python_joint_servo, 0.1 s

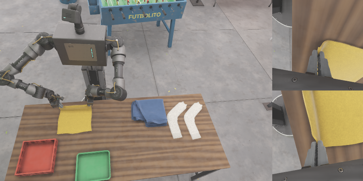R joints 67 46 -111 121 -50 -27 57, 338 -222 862, -1 24 -97, 99 11 2, 3. L joints 69 7 -115 114 -58 -36 105, 317 14 863, 5 -23 -97, 99 11 2, 4. Torso joints 866. Base. Camera 1107 312 2239, -57 8 -82, 2 100 8
right.servo_j([1.173, 0.794, -1.943, 2.110, -0.865, -0.465, 1.001])
right.gripper.move(0.003)
left.servo_j([1.206, 0.131, -2.004, 1.992, -1.014, -0.622, 1.832])
left.gripper.move(0.004)
torso.move(0.866)
base.move(0.000, 0.000, 0.000)

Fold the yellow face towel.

right.servo_j([1.244, 0.778, -1.921, 2.105, -0.938, -0.382, 1.063])
right.gripper.move(0.001)
left.servo_j([1.265, 0.153, -1.969, 2.000, -1.032, -0.531, 1.833])
left.gripper.move(0.001)
